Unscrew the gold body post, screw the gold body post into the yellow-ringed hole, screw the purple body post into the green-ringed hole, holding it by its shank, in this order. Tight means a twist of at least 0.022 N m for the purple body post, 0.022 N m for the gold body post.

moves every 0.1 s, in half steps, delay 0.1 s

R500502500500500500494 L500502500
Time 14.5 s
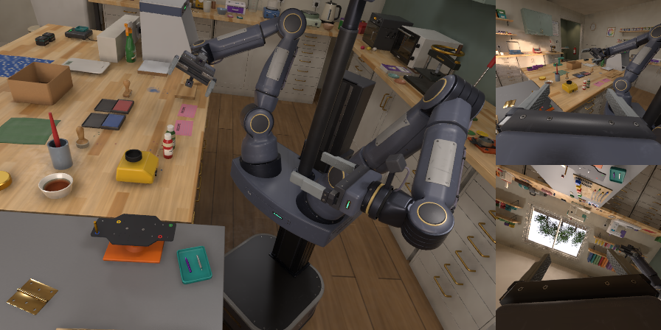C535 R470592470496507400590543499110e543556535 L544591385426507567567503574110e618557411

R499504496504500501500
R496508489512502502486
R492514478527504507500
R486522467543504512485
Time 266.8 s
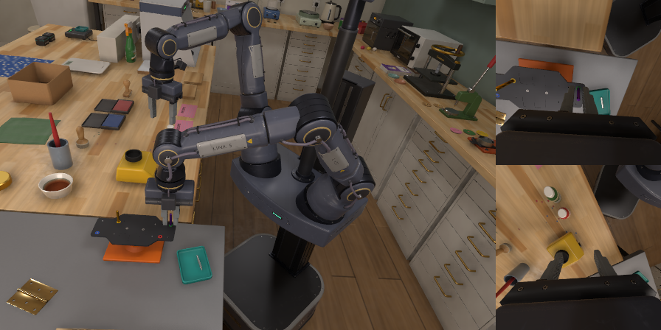C535 R450626473500600500592500460060e504555528 L471658397500600500598500519015e545575406

L502502500500384500500e494492523
L502502500500384500500
L502502500500386500500
L502500502500406500500
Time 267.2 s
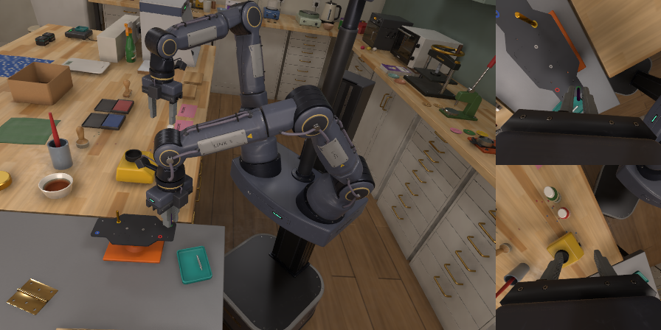C535 R450626472500600500592500460060e504555528 L471658397500600500547500588015e543574412

L502500500498432500485
L502502500498464500500
hold
L502500500
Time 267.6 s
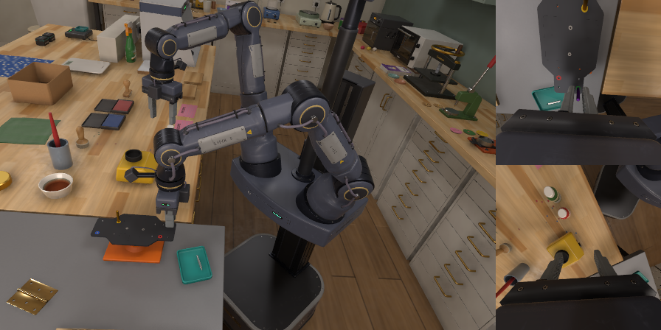C535 R450626473500600500592500460060e504555528 L471658397500600500497500600015e542573416

L502500500500500500500
hold
hold
hold
hold
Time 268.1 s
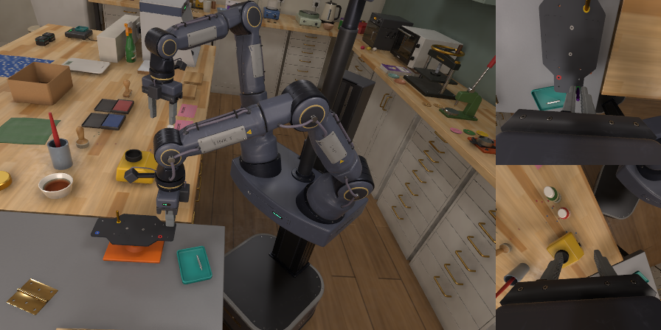C535 R450626473500600500592500460060e504555528 L471658397500600500495500600006e542573417

hold
L502500500500504502500
L502502500500524502500
L502502500500550500500
L502502500500582498500
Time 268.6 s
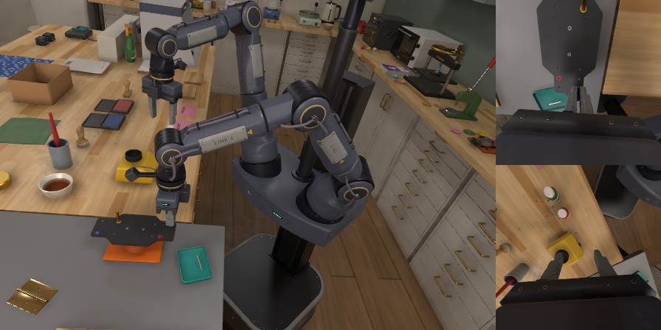C535 R450626473500600500592500460060e504555528 L471658397500600500499500600005e542573416

L502502500502606500500
L502502500502616500500e511508461
L502502500500616500500
L502502500500620500500
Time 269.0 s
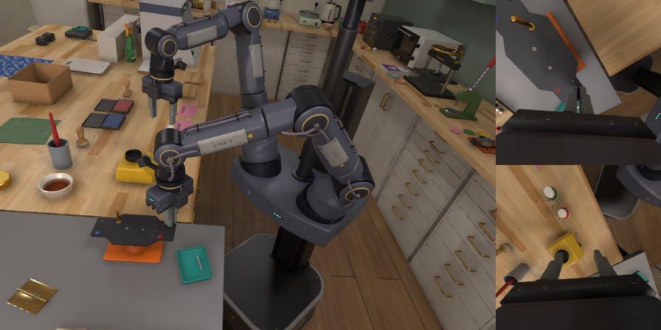C535 R450626473500600500592500460060e504555528 L471658397500600500568500573005e544574410

L502502500500618500500
L502502500500616500500
L502502500502618500500
L502502500502616500500
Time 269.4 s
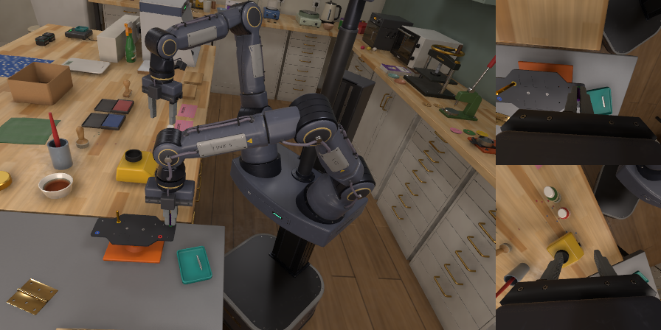C535 R450626473500600500592500460060e504555528 L471658397500600499600500492005e545576404

L502502500500616500500
L502502500500618500500e503516470
L502502500500618500500
L502502500500616500500
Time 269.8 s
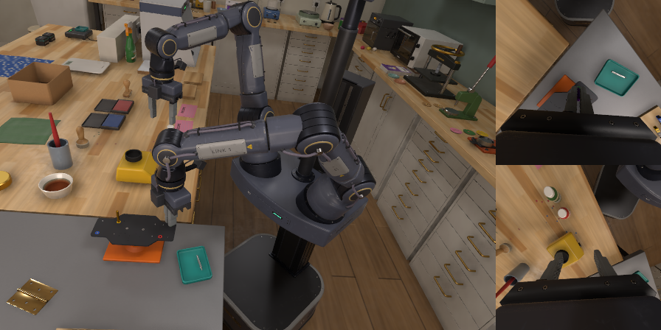C535 R450626473500600500592500460060e504555528 L471658397500600500557500418005e547579398

L502502500500618500500
L502502500500620500500
L502502500500618500500
L502502500500618500500e502520476
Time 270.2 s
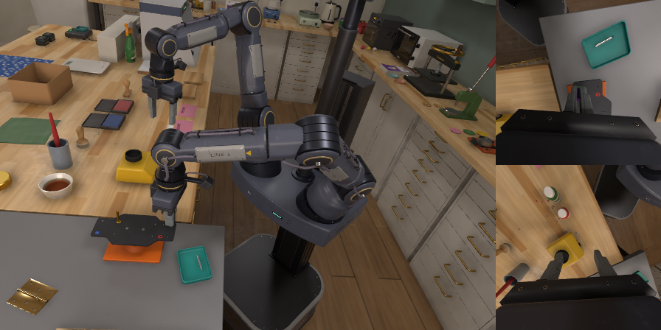C535 R450626473500600500592500460060e504555528 L471658397500600500472500404005e547582393

L502502500500620500500
L502502500500616500500
L502502500500616500500
L502502500500616500500
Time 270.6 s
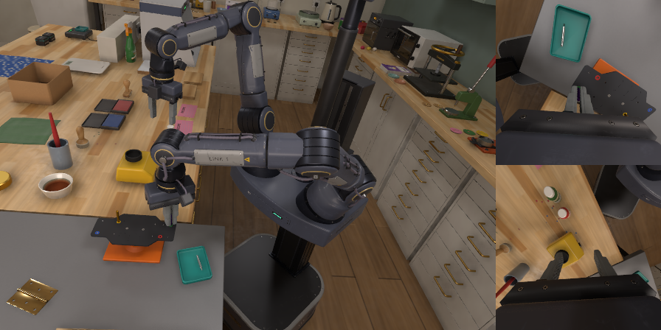C535 R450626473500600500592500460060e504555528 L471658397500600500408500461005e547586388

L502502500500618502500e502522478
L502500500500618502500
L502500500500612500500
L502500500500594500500
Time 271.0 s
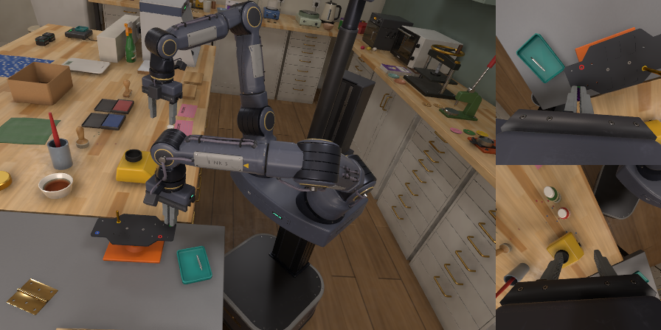C535 R450626472500600500592500460060e504555528 L471658397500600500411500546005e548590384

L502502500500568500510
L502500500500536500500
L502500500500512500500
L502502502
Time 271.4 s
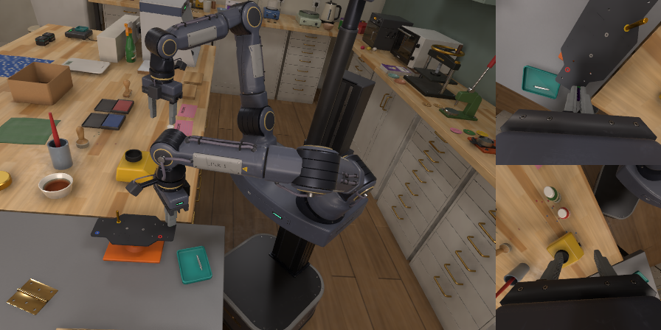C535 R450626473500600500592500460060e504555528 L471658397500600500446500584012e548592383

L502502502
hold
hold
L502500500500476500500
L502500500500448500500
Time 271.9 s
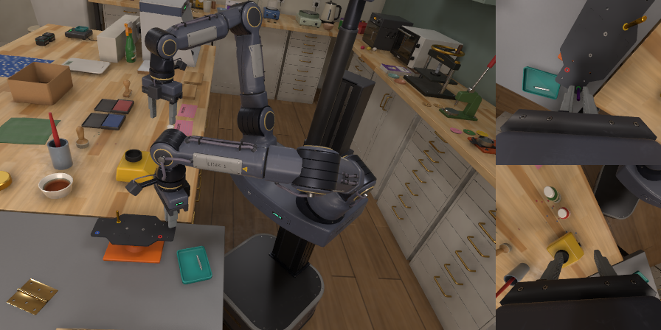C535 R450626473500600500592500460060e504555528 L471658397500600500447500585015e548592383

L502502502500418500500e501492506
L502502502500394500500
L502500500500386500500
L502500500500384500500
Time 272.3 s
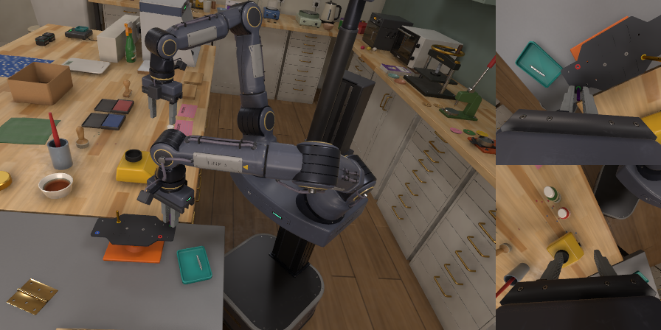C535 R450626472500600500592500460060e504555528 L471658397500600500409500541015e548590385

L502500500500384500500
L502500500498382500500e499484516
L502500500498380500500
L502502500500384500500
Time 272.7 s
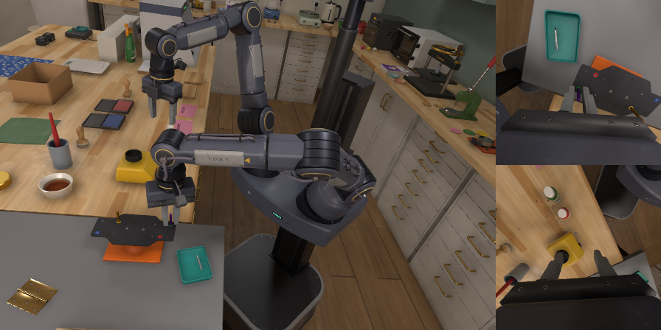C535 R450626473500600500592500460060e504555528 L471658397500600500411500455015e548586389

L502502502500384500500
L502500500500382500500
L500500500500384500500
L502500500500384500500
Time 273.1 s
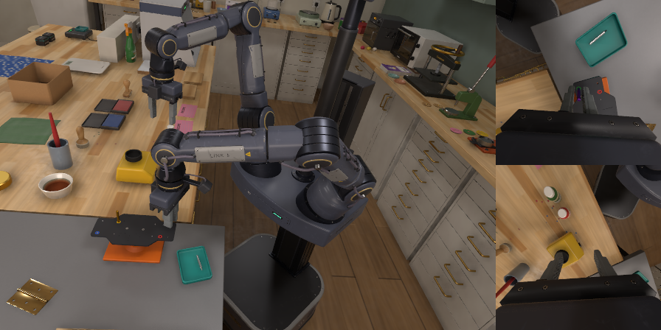C535 R450626473500600500592500460060e504555528 L471658397500600500478500403015e547582393

L502502502500380500500e498488520
L502502502500382502500
L502500500500382500500
L502500500500384500500
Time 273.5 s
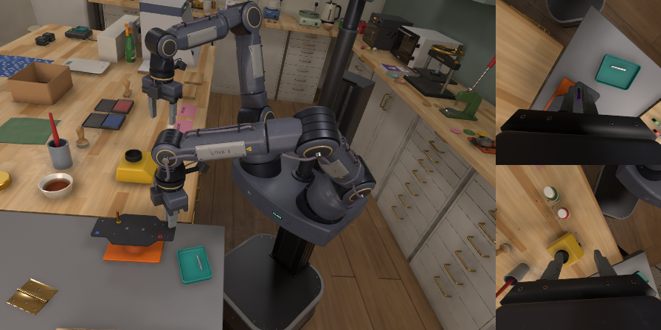C535 R450626473500600500592500460060e504555528 L471658397500600500562500421015e546579398

L502502500500384500500
L502500500500384500500
L502500500500384500500
L502502500500380500500e496492524
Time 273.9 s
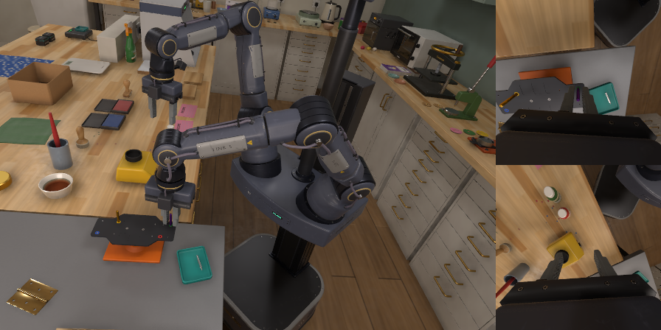C535 R450626473500600500592500460060e504555528 L471658397500600500600500496015e545576404

L502502500500380500500
L502500500500382500500
L502500502498384500500
L502502502498388500500
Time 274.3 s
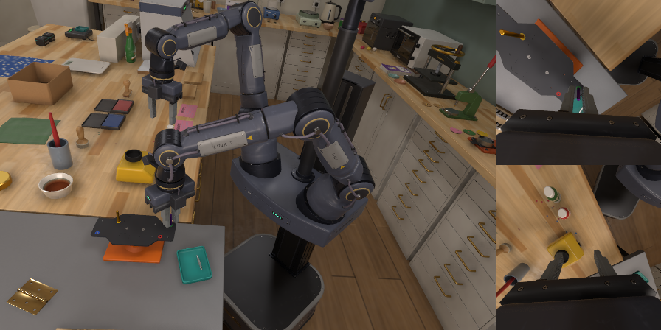C535 R450626473500600500592500460060e504555528 L471658397500600501565500576015e544574410

L502502500500408500500
L502500498500434500485
L502500500500464502500
L502502502500488502500
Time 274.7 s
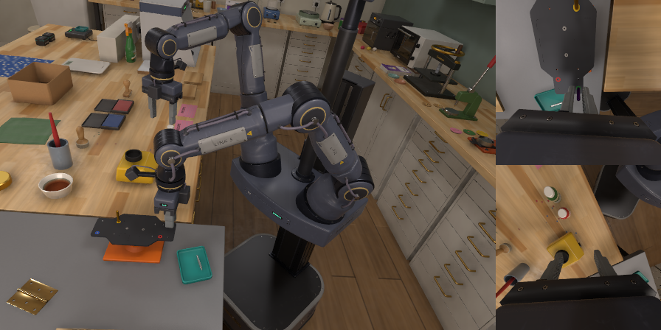C535 R450626473500600500592500460060e504555528 L471658397500600500507500600015e542573416

hold
hold
hold
L502500500500504500500
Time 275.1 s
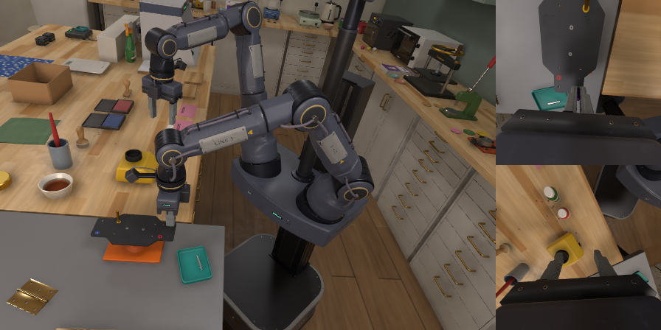C535 R450626473500600500592500460060e504555528 L471658397500600500496500600005e542573416

L502500500500526500500
L502500500500552500500e504504480
L502500500500580500500
L502500500500604500500
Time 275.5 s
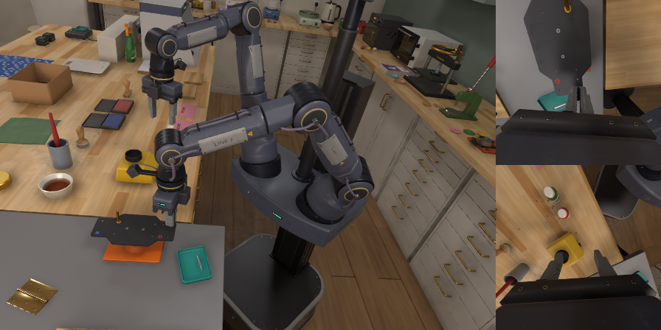C535 R450626473500600500592500460060e504555528 L471658397500600500523500597005e543573414

L502500500500616500500
L502500502500616500500
L502500502500618500500
L502500502500618500500
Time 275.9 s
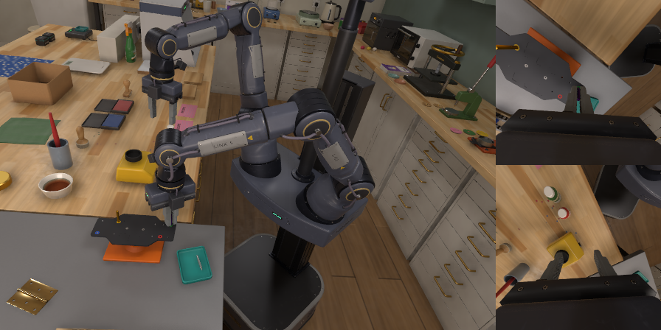C535 R450626472500600500592500460060e504555528 L471658397500600499589500546005e544574409

L502500502502618498500e506512465
L502500502502616498500
L502500502500616500500
L502500502500618500500
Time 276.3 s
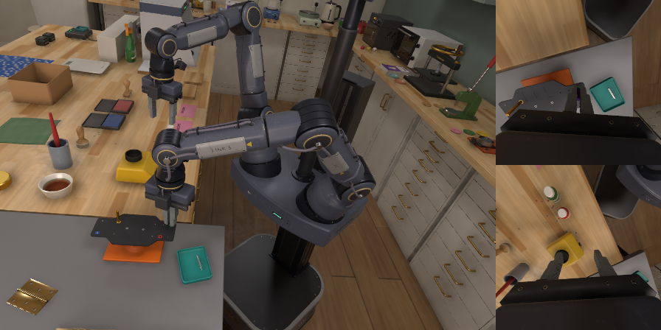C535 R450626472500600500592500460060e504555528 L471658397500600500592500461005e546577402

L502500502500620500500
L502500502502618500500
L502500500500616500500
L502500500500618500500e505520472
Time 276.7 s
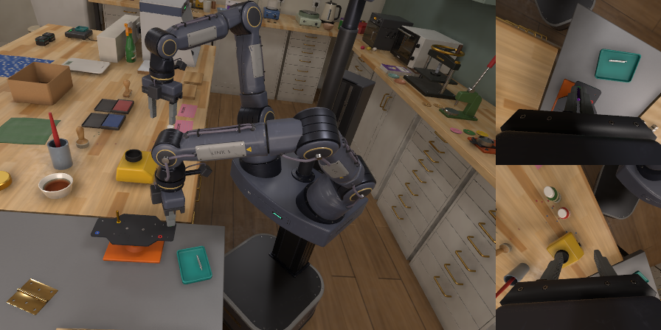C535 R450626472500600500592500460060e504555528 L471658397500600500528500404005e547579397

L502500500500620500500
L502500500500618500500
L502500500500616500500
L502500500500618500500
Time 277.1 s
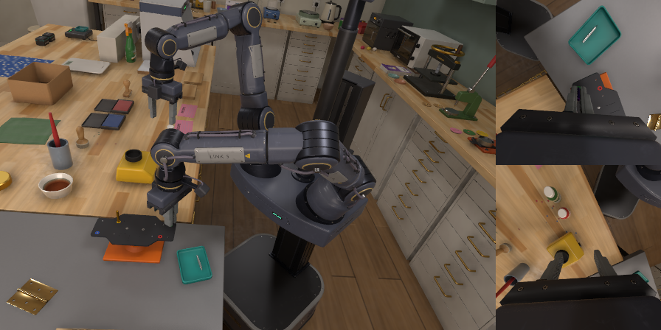C535 R450626473500600500592500460060e504555528 L471658397500600500442500418005e547583392

L502500500500618500500
L502500500500616500500e502520476
L502500500500616500500
L502500500500618500500
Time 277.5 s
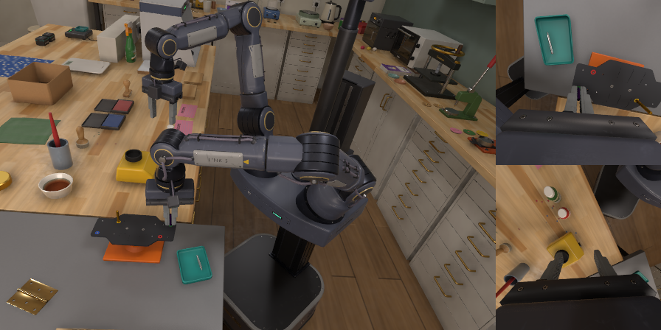C535 R450626472500600500592500460060e504555528 L471658397500600500400500493005e547587387

L502500500500618500500
L502500500500614500500
L502500500502594502500
L502500500502568502510e500514488
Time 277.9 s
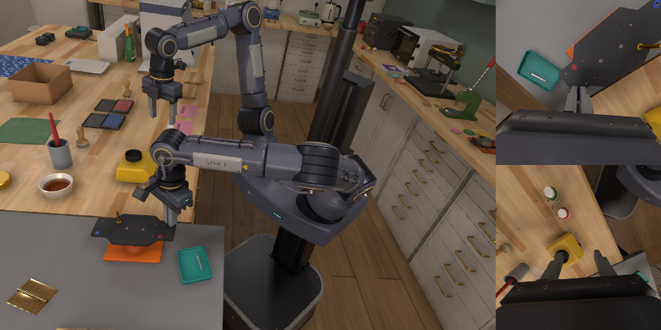C535 R450626473500600500592500460060e504555528 L471658397500600500429500570005e547591384

L502500500500536500500
hold
L502502502500502500500
hold
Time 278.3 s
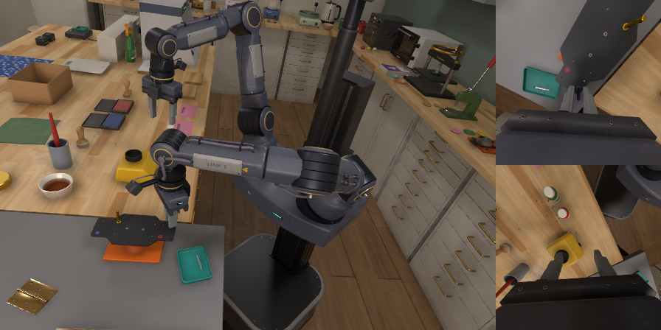C535 R450626473500600500592500460060e504555528 L471658397500600500447500585015e548593382

hold
hold
L502500500500474500500
L502500500500446500500
L500500500500416500500
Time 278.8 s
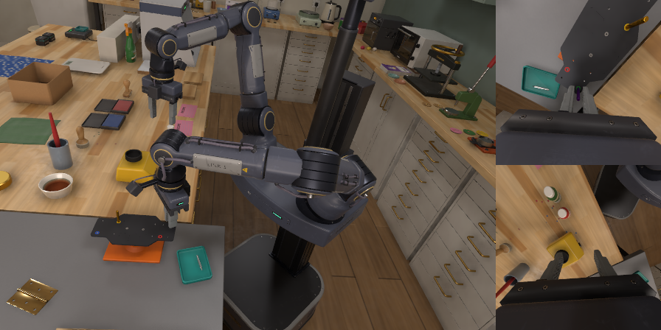C535 R450626473500600500592500460060e504555528 L471658397500600500445500584015e548592383

L502502500500394500500e500486512
L502500502500384500500
L502500500500382500500
L502500500498384500500
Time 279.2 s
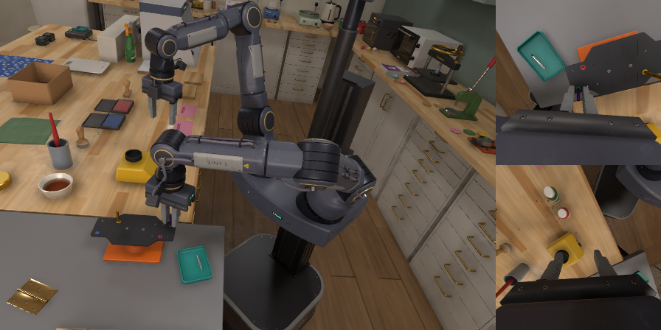C535 R450626473500600500592500460060e504555528 L471658397500600500402500520015e548589385

L502502500500382500500
L502500502500384500500e499486514
L502502500500382500500
L502502500500380500500
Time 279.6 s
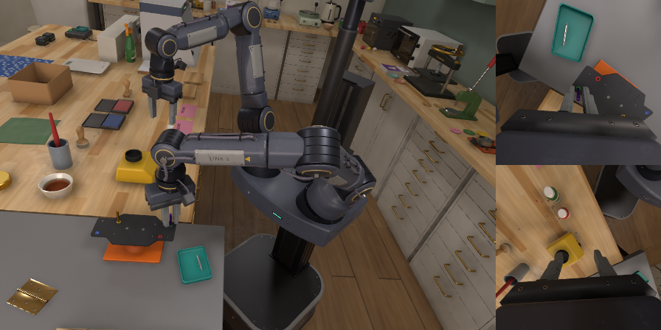C535 R450626473500600500592500460060e504555528 L471658397500600500422500438015e548585389

L502500500500380500500
L502500502500380500500
L502500500500382500500
L502500500500382500500
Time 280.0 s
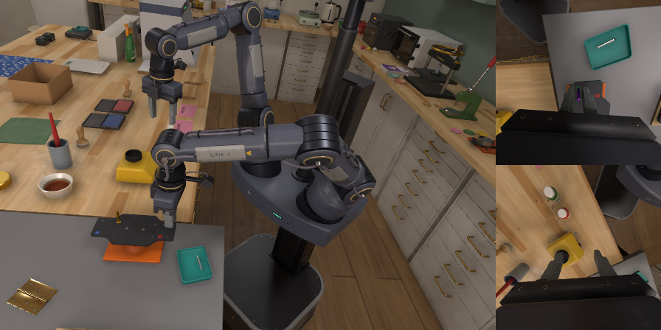C535 R450626473500600500592500460060e504555528 L471658397500600500500500400015e547581395

L502500500500384500500e496488520
L502500500500384500500
L502502500500384500500
L502502502500380500500
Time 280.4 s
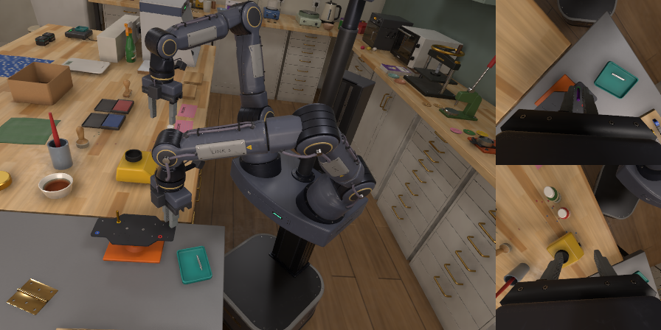C535 R450626472500600500592500460060e504555528 L471658397500600500577500437015e546578399

L502502500500382500500
L502500500500384500500
L502500500500380500500e496492524
L502500500500384500500
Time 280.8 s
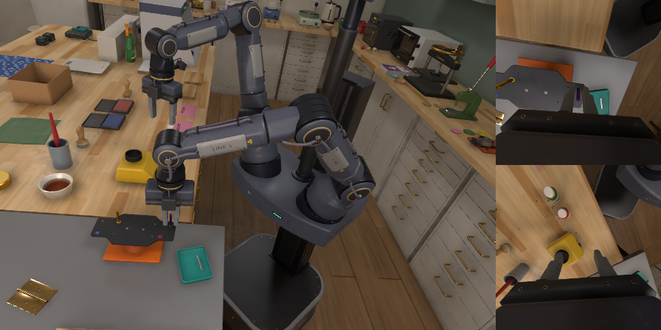C535 R450626473500600500592500460060e504555528 L471658397500600500599500510015e545575406

L502502500498382500500
L502502502498384500500
L502502502500388500500
L502500500500406502500
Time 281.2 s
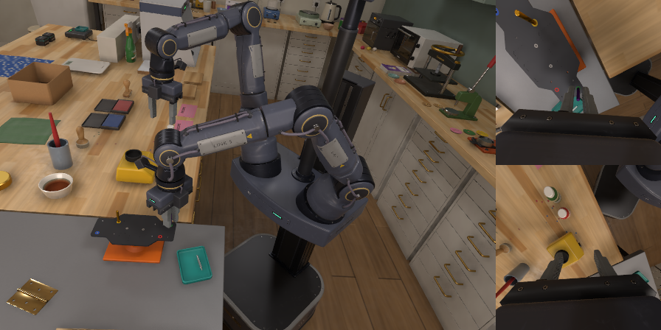C535 R450626473500600500592500460060e504555528 L471658397500600500546500589015e543574412

L500500500500432502485
L502500500500464500500
hold
hold
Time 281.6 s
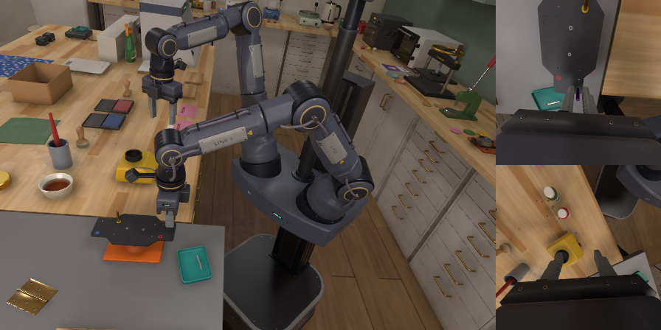C535 R450626473500600500592500460060e504555528 L471658397500600500495500600010e542573416

L502502500500500500500
hold
L502502500500504500500
L502502500500526500500
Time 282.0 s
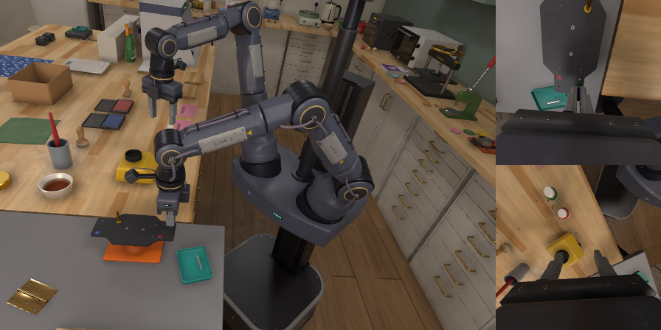C535 R450626473500600500592500460060e504555528 L471658397500600500494500600005e542573416

L502502500500552500500
L502502500500582500500
L502502500500606500500
L502502500500616500500
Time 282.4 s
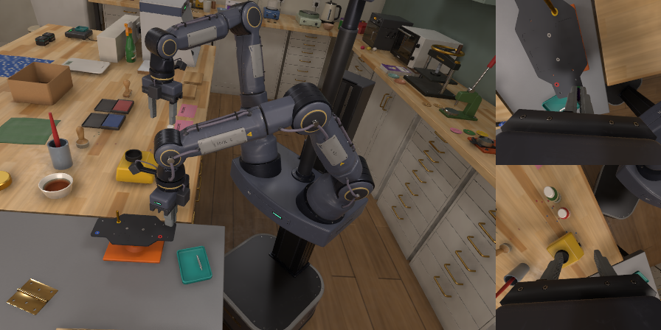C535 R450626473500600500592500460060e504555528 L471658397500600500541500591005e543574414

L502502500500616500500
L502502500502618500500
L502502500502616500500
L502502500500620500500
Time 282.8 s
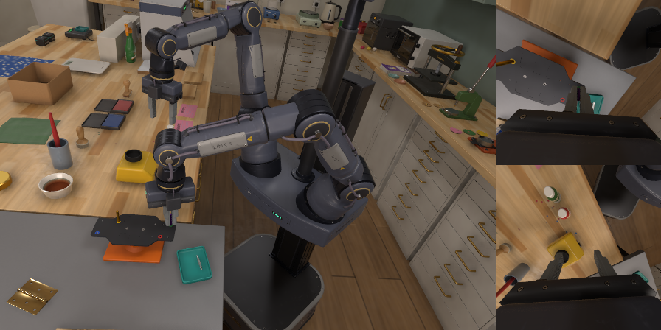C535 R450626473500600500592500460060e504555528 L471658397500600500596500527005e544575408

L502502502500620500500
L502502500500618500500
L502502500500616500500e506514469
L502502500500620500500
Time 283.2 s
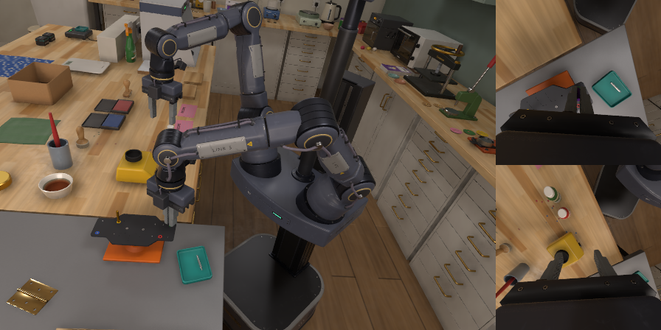C535 R450626473500600500592500460060e504555528 L471658397500600500582500442005e546577402

L502502500500620500500
L502502500500618500500
L502502500500616500500
L502502500500618500500
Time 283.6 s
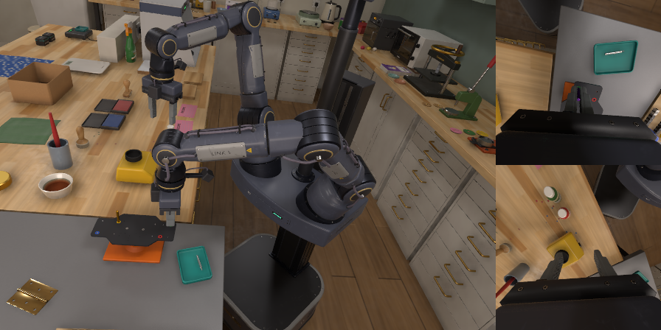C535 R450626473500600500592500460060e504555528 L471658397500600500506500400005e547580396

L502502500500616500500
L502502500500620500500e503522474
L502502500500618500500
L502502500500620500500
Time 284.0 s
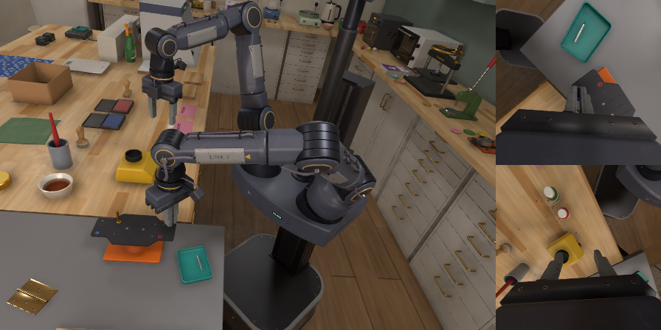C535 R450626473500600500592500460060e504555528 L471658397500600500435500424005e547584391

L502502500500618500500
L502502500500618500500
L502502500500618500500
L502502500500616502500e500520480
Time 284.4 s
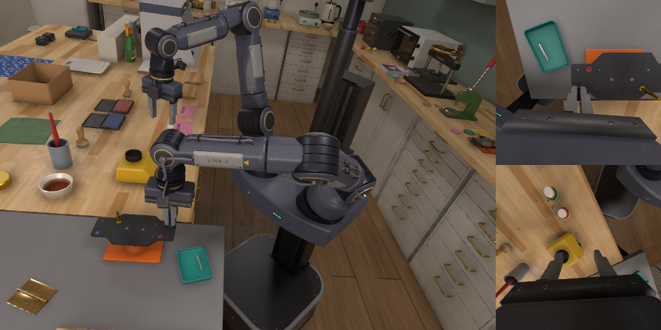C535 R450626473500600500592500460060e504555528 L471658397500600500401500516005e547588387

L502502500500612502500
L502502500500596500500
L502502500500568500510
L502502500500536500500
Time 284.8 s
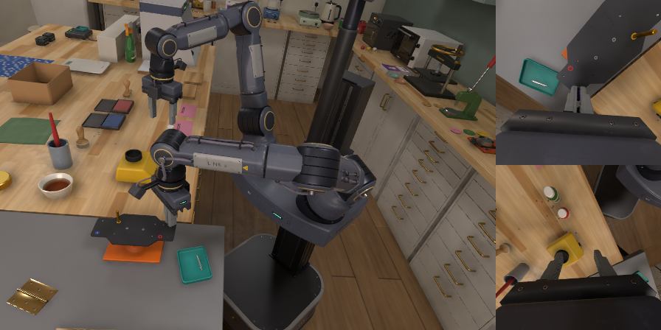C535 R450626473500600500592500460060e504555528 L471658397500600500439500579005e548591384

hold
hold
hold
hold
